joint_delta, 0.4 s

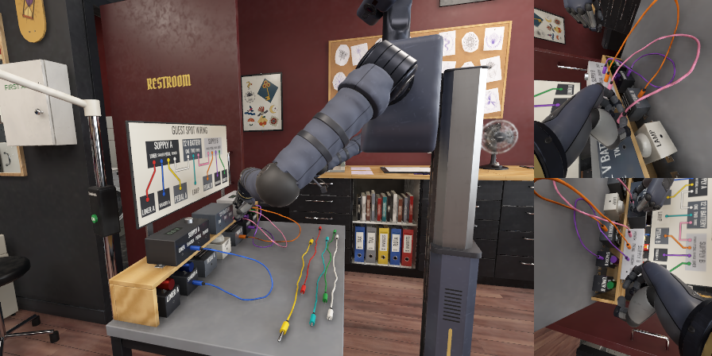R joints 24 63 -64 112 -16 -29 22, 509 -265 146, 67 -31 -68, 48 88 7, 7, tips 17 31 107, 18 63 108, 6 43 74, -10 40 66, -22 39 60. L joints 39 28 -66 92 36 -39 -33, 561 33 121, 54 8 -84, -14 99 0, 2, tips 17 -34 106, 18 -57 108, 6 -45 65, -10 -42 57, -22 -42 52. Torso joints 854. Base. Camera 44 917 435, 40 -90 -16, -91 -40 -3

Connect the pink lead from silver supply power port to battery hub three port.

R501499500499501500499499t500500500i500500500m500500500r500500500l500500500 L507496498487511505492498t500496498i501506497m500500499r500499500l500500500 B500500500
